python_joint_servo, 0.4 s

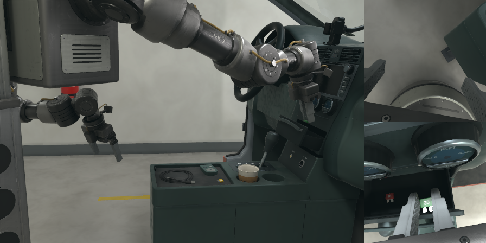R joints 61 17 -5 41 -46 -83 77, 751 -406 210, 27 -17 -95, -65 -76 -5, 18. L joints 13 30 -68 126 29 -96 42, 364 151 58, 37 0 -93, 0 -100 0, 110. Torso joints 626. Camera -391 -746 439, 78 59 -22, 61 -79 2
right.servo_j([1.063, 0.295, -0.079, 0.717, -0.806, -1.444, 1.344])
right.gripper.move(0.018)
left.servo_j([0.234, 0.518, -1.184, 2.191, 0.511, -1.673, 0.727])
left.gripper.move(0.110)
torso.move(0.626)

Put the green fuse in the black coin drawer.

right.servo_j([1.052, 0.297, -0.224, 0.581, -0.628, -1.256, 1.255])
right.gripper.move(0.014)
